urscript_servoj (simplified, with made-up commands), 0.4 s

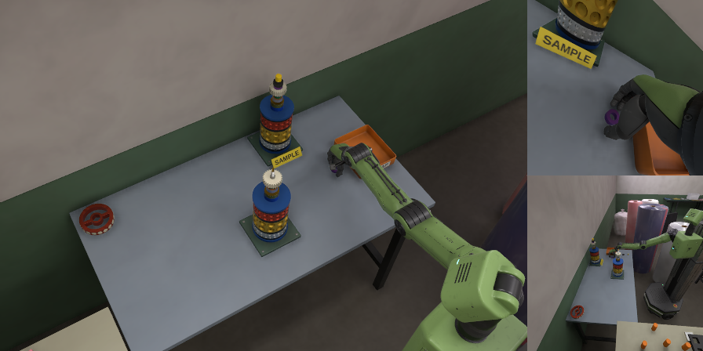R joints 54 17 34 -54 17, 725 -377 15, 0 0 -100, 89 -46 0, 41, tips 15 19 124, 24 75 126, 6 75 125, -10 41 66. Torso joints 583. Base. Camera 41 610 1590, 43 -40 -81, -66 -75 2
servoj([0.9455, 0.2966, 0.5988, -0.9381, 0.2962])
rq_move(145)
set_thumb([0.015, 0.019, 0.124])
set_index([0.024, 0.075, 0.126])
set_middle([0.006, 0.075, 0.125])
set_ring([-0.010, 0.041, 0.066])
set_torso([0.583])
set_base([0.000, 0.000, 0.0000])

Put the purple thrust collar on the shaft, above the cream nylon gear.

servoj([0.9500, 0.2960, 0.5863, -0.9313, 0.2951])
rq_move(157)
set_thumb([0.015, 0.023, 0.124])
set_index([0.024, 0.070, 0.126])
set_middle([0.006, 0.071, 0.125])
set_base([0.000, 0.000, 0.0001])
